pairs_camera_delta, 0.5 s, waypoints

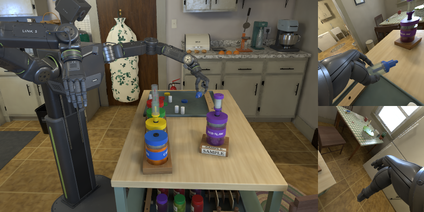R -241 -25 738, 3 92 39, 32 37 -87, 81, tips 13 -10 103, 18 89 104, 3 90 105, -11 90 102, -24 88 86. L 241 -82 1320, -12 99 3, -86 -12 49, 17, tips 15 -19 104, 15 -59 105, 5 -38 52, -9 -35 47, -18 -35 43. Base. Camera 1447, -2 -92 -39

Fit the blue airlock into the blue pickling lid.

R: position x=+0 y=+0 z=+0 | L: position x=-49 y=-52 z=-197 rotation rx=+3.2 ry=+27.6 rz=-22.4 grip=-15 thumb thumb_x=+3 thumb_y=-26 thumb_z=-9 index index_x=+1 index_y=+26 index_z=-10 middle middle_x=+0 middle_y=+0 middle_z=+0 ring ring_x=+0 ring_y=+0 ring_z=+0 little little_x=+0 little_y=+0 little_z=+0 | base forward=+0 left=+0 turn_left=+0.0
